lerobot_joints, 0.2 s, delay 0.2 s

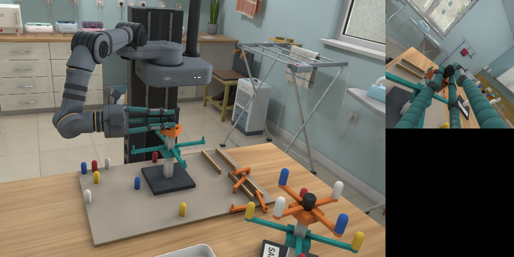R joints 83 -45 81 74 20 129 -112, 466 -128 1060, 20 98 3, 3 -4 100, 29. Torso joints 858. Base. Camera 1320 -473 1467, -81 40 -43, 41 91 9
{"j1.pos": 83.4, "j2.pos": -44.8, "j3.pos": 81.1, "j4.pos": 73.7, "j5.pos": 19.5, "j6.pos": 129.2, "j7.pos": -111.7, "grip.pos": 22, "t1.pos": 858.2, "forward.pos": 0.0, "left.pos": 0.0, "turn_left.pos": 0.0}

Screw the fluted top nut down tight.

{"j1.pos": 83.4, "j2.pos": -44.6, "j3.pos": 81.2, "j4.pos": 73.5, "j5.pos": 19.2, "j6.pos": 129.5, "j7.pos": -111.8, "grip.pos": 31, "t1.pos": 858.2, "forward.pos": 0.0, "left.pos": -0.2, "turn_left.pos": 0.0}
